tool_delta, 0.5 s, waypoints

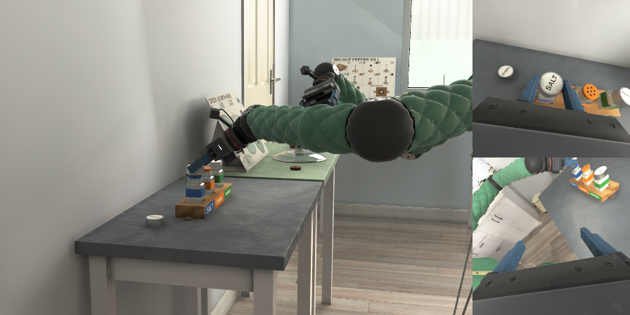R 252 182 1936, -26 49 -83, -79 39 48, 110. L -107 298 1594, -77 59 25, 31 0 95, 44. Camera 1188, 0 17 99, 100 1 0

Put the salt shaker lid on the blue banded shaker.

R500500500500500500500 L488501509500500500490
